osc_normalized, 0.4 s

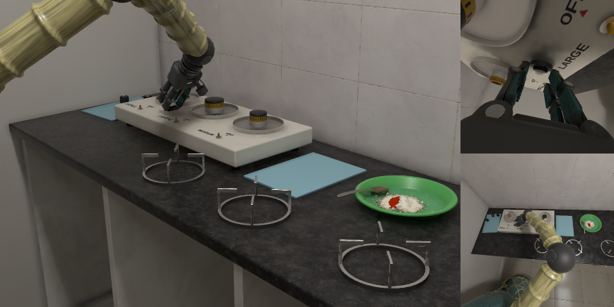R 804 -193 114, 9 66 -75, -99 15 1, 39. Base. Camera -443 -1576 597, 69 64 -34, 67 -74 -2

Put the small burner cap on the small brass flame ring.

[-0.022, 0.031, 0.008, -0.458, 0.061, 0.008, 0.35, 0.000, 0.000, 0.000]
